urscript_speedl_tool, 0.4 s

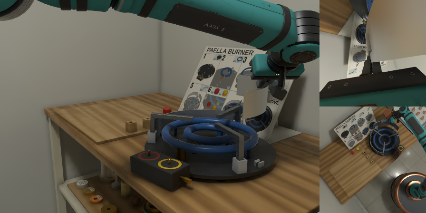R 275 137 791, -2 55 83, -100 0 -2, 4. Camera 327, 0 25 97, 100 0 0

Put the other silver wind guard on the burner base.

speedl(in_tool([0.147, -0.009, 0.081, 0.02, 0.00, 0.01]), a=5)
rq_move(254)
